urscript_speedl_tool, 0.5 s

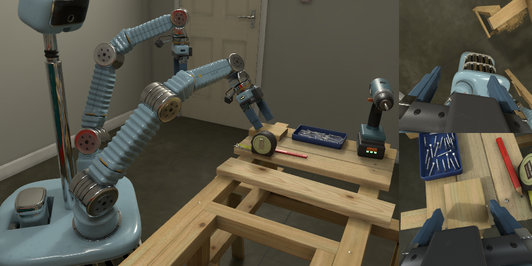R 233 457 1237, 53 79 -32, -51 -1 -86, 94. L -72 358 1486, 0 100 0, 26 0 -96, 94. Camera 1303, 1 38 93, 100 -2 0

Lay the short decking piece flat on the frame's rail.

speedl(in_tool([0.001, -0.002, 0.024, 0.01, 0.00, -0.02]), a=5) # right
rq_move(0) # right
speedl(in_tool([0.000, 0.000, 0.000, 0.00, 0.00, 0.00]), a=5) # left
rq_move(0) # left
